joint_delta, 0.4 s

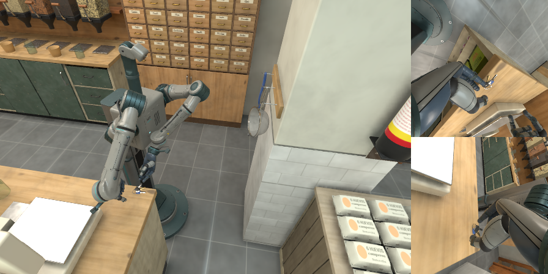R joints 149 -4 -63 122 51 -102 153, 220 -412 1005, 22 27 -94, -90 42 -10, 17, tips 15 22 122, 15 72 123, 6 37 87, -8 32 78, -18 32 70. L joints 117 -3 62 131 4 31 96, 205 -256 945, -3 -100 -1, 2 -1 100, 22, tips 15 -29 121, 26 -67 123, 4 -65 124, -8 -30 73, -18 -31 66. Torso joints 790. Camera 784 -766 1897, -29 67 -68, 91 42 2

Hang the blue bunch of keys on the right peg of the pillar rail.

R498502501500500503498501t500500500i500500500m500500499r500500500l500500500 L446540443498405454502510t500506500i499496500m501493499r500499504l500499502 T502
